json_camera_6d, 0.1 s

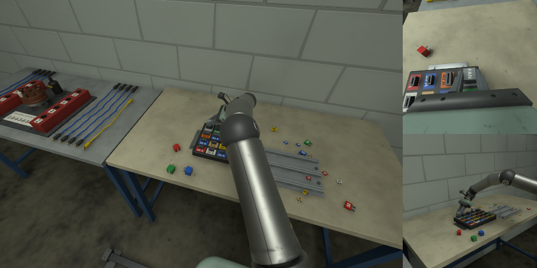R 46 -61 932, -67 35 65, 29 -68 67, 27. Base. Camera 687, 0 -70 -71
{"arm": {"position": [0.046, -0.061, 0.932], "rotation": [-0.678, -0.642, -0.358, 0.293, -0.683, 0.669], "gripper": 0.027}, "base": [0.000, 0.000, 0.000]}

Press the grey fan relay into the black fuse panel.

{"arm": {"position": [0.046, -0.063, 0.930], "rotation": [-0.680, -0.641, -0.355, 0.295, -0.683, 0.669], "gripper": 0.000}, "base": [0.000, 0.000, 0.000]}
